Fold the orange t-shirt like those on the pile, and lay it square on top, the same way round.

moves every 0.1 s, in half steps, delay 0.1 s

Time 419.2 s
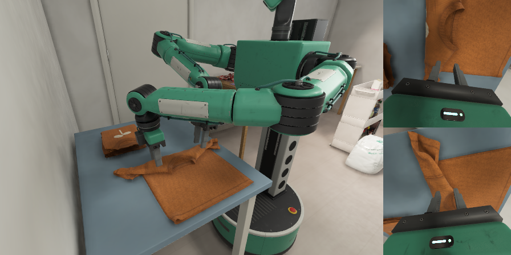C526 R508599407489599494556501417034e469515487 L470599382507600505548501412033e555539349

R496528498502486496500 L509528504500514500500
R496528498502486496500 L506528505502514501500
R496526498504488497500 L506524505501512503500
R498522499504490497500e502514492 L507520504499510502500
R500516500501492498500 L507516504499508502500
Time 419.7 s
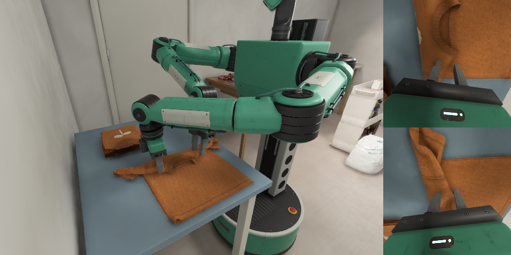C526 R507607406493600496566501425034e468521486 L472607383506600505537502407033e556543348

R500508500500494500500 L504510504
hold
R501498503500500500500
R501498503
hold
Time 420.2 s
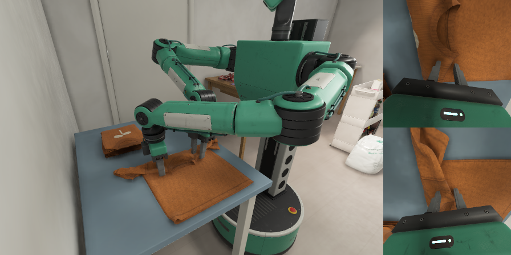C526 R506609406494600496569501428034e468522485 L472610383506600504534502406033e556544348

R502500501
R502500501500500500496 L502500501500500500496
R499500502 L501500503
R497500505500500500493 L500502504500500500494
R496500507 L499500506
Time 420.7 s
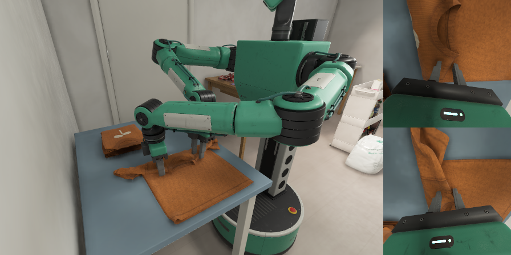C526 R506610406494600496569501428024e468522485 L472610383506600504534502406025e556544348

R497502505500500500494 L499500506500500500495
R497502505 L500500509
R497500505500500500495 L500502509500500500492
R497500505 L499502506
R497500505500500500496 L499502506500500500497
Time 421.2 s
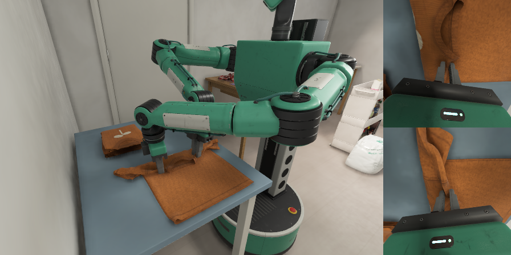C526 R505610407494600496569501428013e468522487 L472610385506600504534502406012e556545349

R497500505 L501500507
R497500505500500500495 L501500507500500500495
R497500505 L498500508
R497500505
L500500504
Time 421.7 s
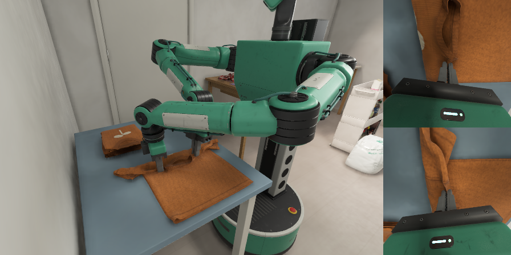C526 R504611408494600497569501428003e467523488 L471611386506600504534502406003e555545350

R501500503
hold
hold
R498492504500502500500 L500494504500498500500
R499484506500506500500 L499486506500496500500
R498478508498508499500 L497480510497494501500
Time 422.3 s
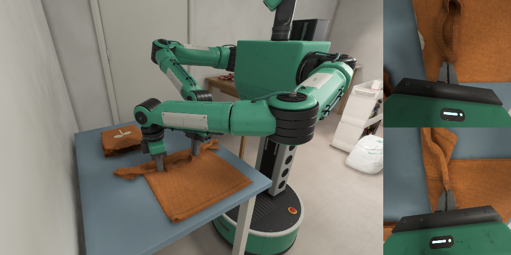C526 R504610409494600497568502427003e467522488 L471610387506600504535502406003e554545350

R497476510497508501500 L496476512497492501500
R495474515498510499500 L495474513498490499500
R495474520498512499500 L494474517498490499500
R493476523497514496500 L490474524496488498500
R492476525496514496500 L488474528496486498500
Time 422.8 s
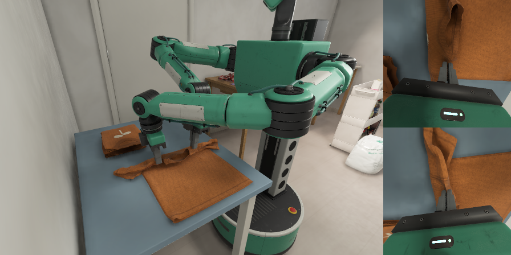C526 R502604412494600495561500421003e465519493 L469604390506600503543500409003e552542352

R488480528495514497500 L487480529496484498500
R490486529495514497500 L487486529496486498500
R491496531493512496500e488500541 L489496530494488499500
R490502533491510496500e488504546 L487502534494488499500
R487508534491510496500e487508552 L486506536494488499500
